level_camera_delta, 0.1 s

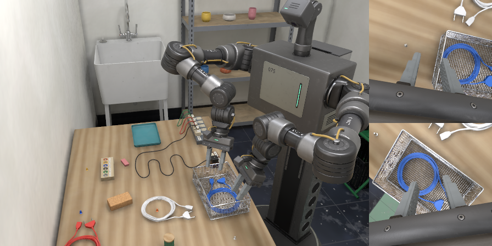R 116 815 1043, -14 93 -34, -89 3 45, 42. L 186 816 891, -41 91 -11, -26 0 97, 35. Base. Camera 965, 0 51 86, 100 0 0

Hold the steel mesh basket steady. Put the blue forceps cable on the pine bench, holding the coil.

R502511499507506500500 L488502519502498493500
